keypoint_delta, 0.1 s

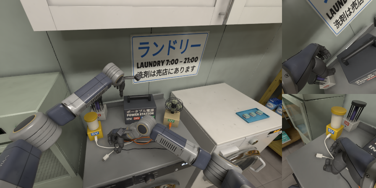R -140 562 342, -36 86 -34, -67 2 75, 15, tips 17 26 106, 17 68 108, 6 44 75, -10 40 66, -21 39 60. L -112 395 596, -5 98 18, 6 18 -98, 44, tips 15 -17 125, 21 -77 125, 4 -76 126, -12 -77 121, -28 -79 109. Base. Camera 1463, 0 57 82, 100 0 0

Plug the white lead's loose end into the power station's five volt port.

R476509496518499488504499485t501499500i500500500m500500500r500500500l500500500 L483501504499499505500501496t500500500i500500500m500500500r500500500l500500500 B500500500
